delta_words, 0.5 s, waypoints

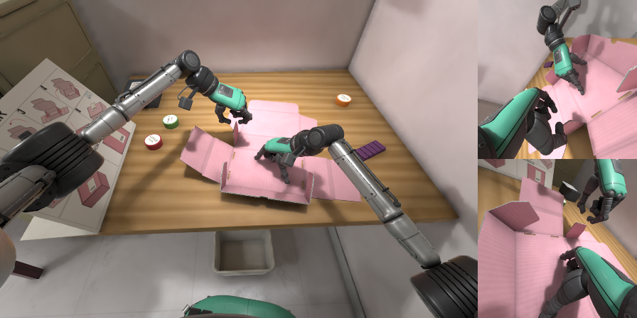R 92 518 392, -8 99 -6, -67 -1 74, 79, tips 15 -18 120, 15 108 123, 6 44 74, -10 40 66, -21 39 60. L -17 429 503, 8 98 17, -99 6 14, 10, tips 18 -29 107, 18 -65 108, 6 -43 73, -10 -40 63, -22 -40 57. Base. Head 8 45. Camera 528, -1 77 64, 100 1 0

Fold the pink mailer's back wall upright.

R right 1 down 11 near 3 tipnear 1 close 15t499502501i502499500m500500500r500500500l500500500 L right 6 down 35 away 43 tipaway 10 ccw 1 tipright 1 close 1t500500500m500500501r500500503l501501502 E500500
